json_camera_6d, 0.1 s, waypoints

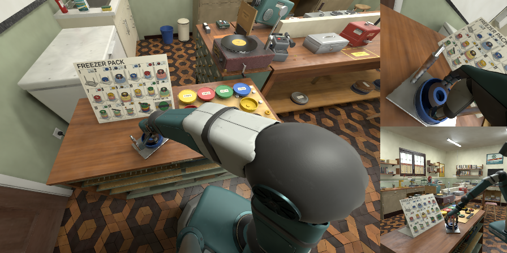R -188 45 638, 0 56 83, -71 -58 39, 61, tips 15 7 124, 21 83 126, 4 83 125. Base. Head 30 56. Camera 1421, 0 -56 -83
{"arm": {"position": [-0.188, 0.045, 0.638], "rotation": [-0.702, 0.591, -0.397, -0.712, -0.581, 0.393], "gripper": 0.061, "thumb": [0.015, 0.007, 0.124], "index": [0.021, 0.083, 0.126], "middle": [0.004, 0.083, 0.125]}, "base": [0.000, 0.000, 0.000], "head": [0.518, 0.976]}

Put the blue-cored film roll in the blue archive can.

{"arm": {"position": [-0.188, 0.044, 0.638], "rotation": [-0.705, 0.586, -0.399, -0.709, -0.587, 0.391], "gripper": 0.047, "thumb": [0.015, 0.008, 0.124], "index": [0.021, 0.082, 0.126], "middle": [0.004, 0.083, 0.125]}, "base": [0.000, 0.000, 0.000], "head": [0.507, 0.975]}
